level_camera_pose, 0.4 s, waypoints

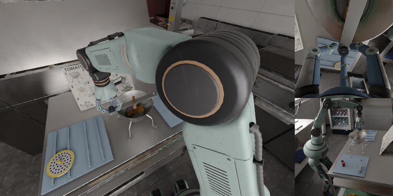R -174 420 349, 1 100 0, 22 -1 -98, 36, tips 0 -26 147, 23 13 147, -23 12 147. Base. Camera 632, 0 71 70, 100 0 0
R456605337501600500522499402036t500500500i500500500m500500500 B500500500

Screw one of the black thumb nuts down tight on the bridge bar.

R456605337500600499540499408036i499500500m499500500
